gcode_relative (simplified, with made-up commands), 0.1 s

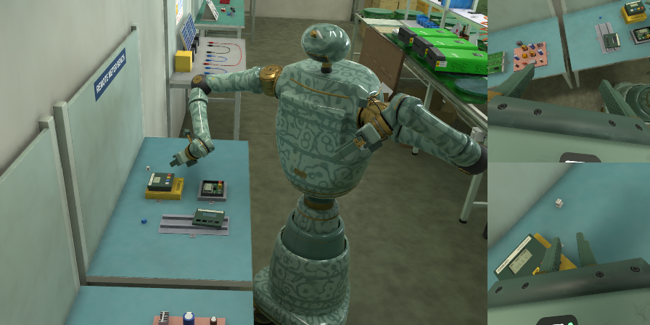R 364 -489 835, 7 -76 -64, -100 -9 0, 27. L 408 303 1201, 51 -54 -67, -85 -44 -30, 110. Base. Camera 1420 914 1774, -64 -61 -47, -71 70 5

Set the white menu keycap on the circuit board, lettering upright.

T1 G91 G1 X3.9 Y-16.8 Z0.2 A0.2 B0.0 C-4.0 S27.1
